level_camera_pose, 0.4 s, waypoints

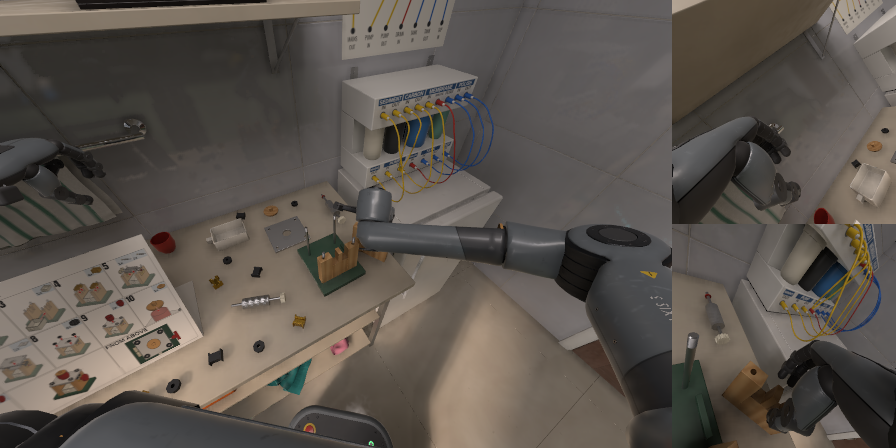R 117 535 475, 1 100 0, 46 0 89, 43, tips 17 17 124, 26 77 125, 6 76 125, -15 77 121. L -458 264 346, -5 91 41, 8 41 -91, 38, tips 17 -20 124, 26 -74 125, 6 -74 125, -13 -40 67. Base. Camera 651, 0 73 68, 100 0 0
R529634369501600500546500589043t500500500i500500500m500500500r500500500 L386566337495591541508541409038t500500500i500500500m500500500r500500500 B500500500

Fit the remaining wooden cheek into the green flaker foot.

R529645369500600501546499589029t500505500i500492500m500490500r501490500
